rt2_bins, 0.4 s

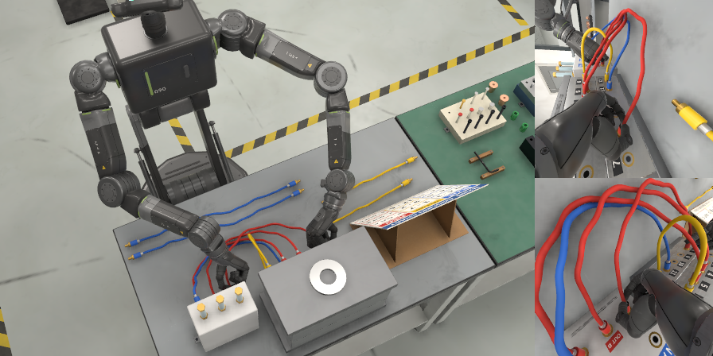R 655 -62 59, 72 -35 -61, -1 86 -50, 0, tips 18 36 106, 19 54 108, 6 45 62, -10 41 57, -22 41 51. L 651 247 60, 71 1 -71, -2 100 0, 0, tips 18 -35 106, 20 -53 108, 6 -45 63, -10 -42 56, -22 -41 51. Base. Camera 1212 -183 1745, -45 19 -87, 41 91 -1

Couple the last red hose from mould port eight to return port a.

0 130 128 129 128 128 128 226 127 115 132 126 143 131 128 128 136 128 126 135 128 127 133 129 128 129 128 128 128 227 127 140 132 125 112 131 128 129 134 128 130 134 128 130 134 128 128 128
